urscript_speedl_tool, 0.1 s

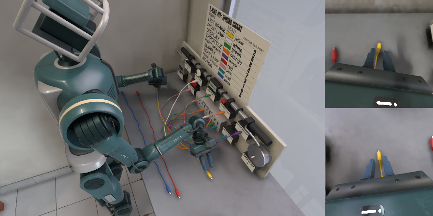R 203 861 504, 26 82 -51, -88 -1 -47, 23. L -35 863 1097, -5 82 57, 100 1 7, 23. Base. Camera 908, 0 70 71, 100 0 0

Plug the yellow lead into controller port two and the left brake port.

speedl(in_tool([-0.004, 0.000, 0.002, 0.00, 0.00, 0.00]), a=5) # right
rq_move(201) # right
speedl(in_tool([0.000, -0.002, 0.005, 0.00, 0.00, 0.00]), a=5) # left
rq_move(201) # left
set_base([0.000, 0.000, 0.00])
